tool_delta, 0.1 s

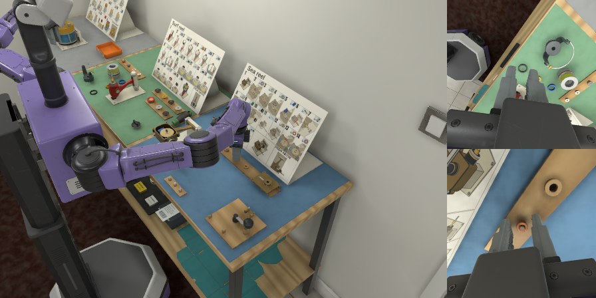R 53 1015 1097, 0 100 0, -13 0 -99, 29. L -743 787 1590, 0 100 0, 44 0 90, 17. Base. Camera 1043, 0 67 74, 100 0 0

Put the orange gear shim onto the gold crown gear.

R500500503 L500500500 B500500500
